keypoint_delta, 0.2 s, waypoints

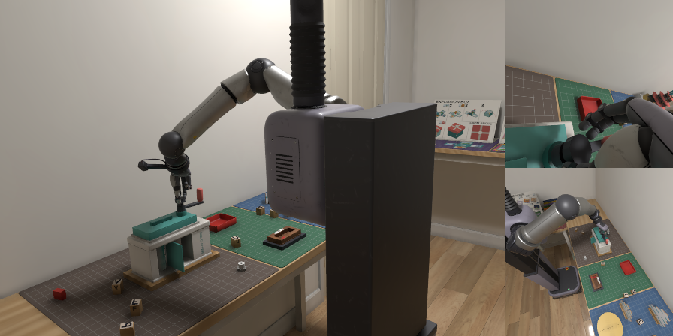R -230 357 1149, -1 100 0, 1 0 100, 37, tips 12 14 104, 20 64 106, 5 64 106, -9 34 55. Base. Camera 552, -1 23 97, 100 5 0

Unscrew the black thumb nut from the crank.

R501501497469499516533499485t500500500i500500500m500500500r500500500 B500500500
